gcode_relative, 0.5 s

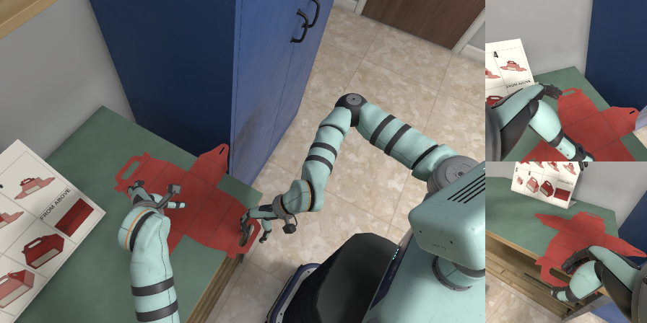R 415 73 37, -18 49 -85, 98 10 -15, 36, tips 13 16 104, 18 64 105, 4 64 105. L 623 167 199, -6 -61 -79, -98 -12 17, 81, tips 13 22 97, 18 -101 97, 3 -102 99. Base. Camera 328 330 901, 25 -43 -87, -81 -58 6

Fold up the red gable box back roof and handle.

T1 G91 G1 X-1.1 Y0.9 Z-23.9 A-0.4 B0.0 C0.3 S35.9
T2 G91 G1 X19.7 Y11.4 Z-27.7 A-12.7 B2.7 C3.1 S80.6
T2 M100 (thumb) -0.1 -10.6 4.2
T2 M100 (index) 0.0 7.7 3.2
T2 M100 (middle) 0.0 4.1 1.6
